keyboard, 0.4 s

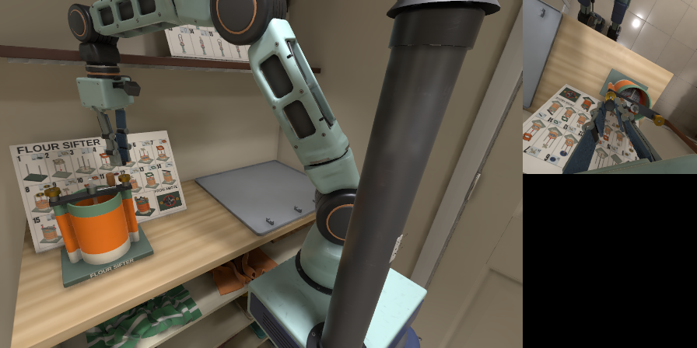R -342 222 574, 0 100 0, -16 0 -99, 20. Base. Camera 499, 2 40 92, 100 -6 0

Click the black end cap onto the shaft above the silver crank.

> a47 f5 s43 q7 x20
